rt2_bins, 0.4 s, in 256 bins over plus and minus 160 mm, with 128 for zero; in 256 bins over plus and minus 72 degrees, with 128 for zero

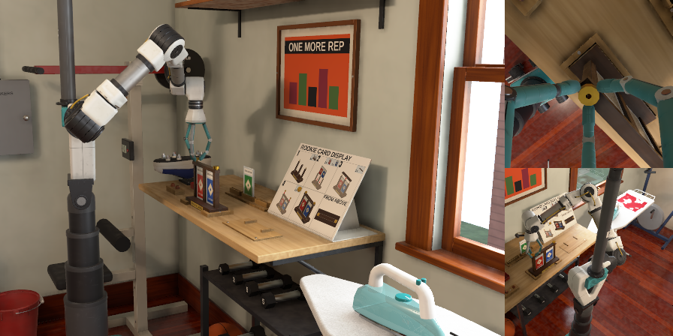R 461 89 188, 0 0 -100, 51 -86 0, 23, tips 0 -18 199, 15 8 199, -16 9 198. Base. Camera -13 -2207 590, 29 94 -19, 96 -30 1

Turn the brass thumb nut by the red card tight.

0 128 127 128 128 128 208 210 128 126 128 131 130 128 127 129 128 128 128 128
